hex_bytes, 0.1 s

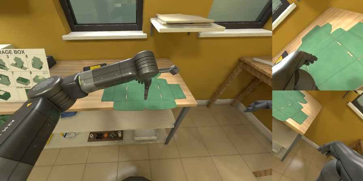R 447 337 177, 0 100 0, 0 0 100, 96, tips 15 -12 123, 21 106 124, 4 106 125, -13 107 122, -28 104 102. L 44 357 381, 0 100 0, 0 0 -100, 96, tips 15 12 123, 21 -106 124, 4 -106 125, -13 -107 122, -28 -104 102. Base. Head 0 35. Camera 1276, 0 69 72, 100 0 0

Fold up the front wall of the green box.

7FE7F67FD8008008000008008008008008008008008008008008008008008008008018097FB8008008000008008008008008008008008008008008008008008008007FF732823800800
